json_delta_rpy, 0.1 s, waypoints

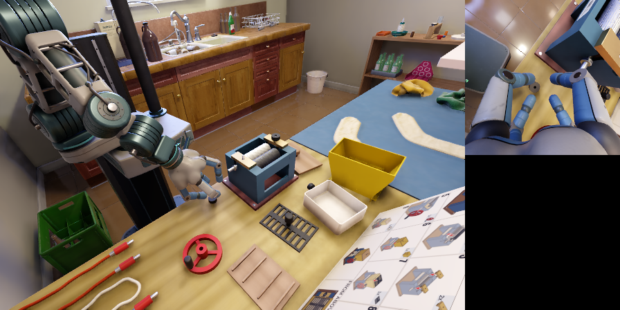R 420 35 68, 12 46 -88, 97 -26 0, 46, tips 0 -32 158, 33 0 158, 0 33 158, -32 0 158. Base. Camera 816 -230 524, -59 55 -60, 73 68 -10

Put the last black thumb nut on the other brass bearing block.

{"arm": {"position": {"x": 0.4, "y": -0.1, "z": 3.8}, "rotation": {"roll": -9.8, "pitch": -2.3, "yaw": 13.8}, "thumb": {"thumb_x": 0.0, "thumb_y": 0.1, "thumb_z": -0.1}, "index": {"index_x": 0.4, "index_y": 0.0, "index_z": -0.1}, "middle": {"middle_x": 0.0, "middle_y": 0.5, "middle_z": -0.1}, "ring": {"ring_x": -0.1, "ring_y": 0.0, "ring_z": 0.3}}, "base": {"forward": 0.2, "left": 0.0, "turn_left": 0.1}}
